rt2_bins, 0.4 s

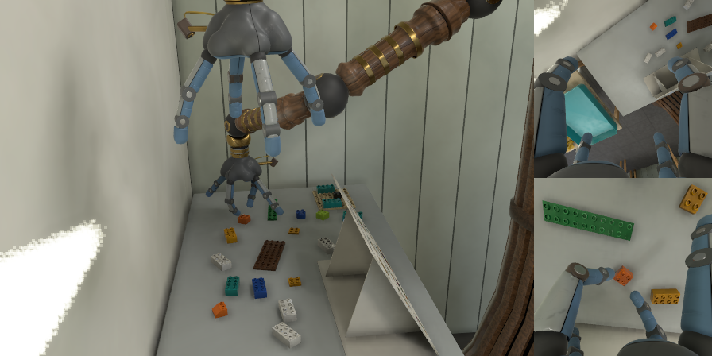R 624 -618 55, 0 0 -100, 77 63 0, 48, tips 0 -34 179, 144 0 160, 0 33 179, -146 0 158. L 773 152 551, 0 0 -100, 0 -100 0, 195, tips 0 110 179, 110 0 179, 0 -110 179, -110 0 179. Camera 964 912 769, -25 -90 -37, -96 28 -5

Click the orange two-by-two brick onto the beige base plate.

0 129 128 109 128 128 128 193 128 128 128 128 128 128 128 128 128 128 128 128 128 128 128 128 128 128 0 128 128 128 128 128 128 128 128 128 128 128 128
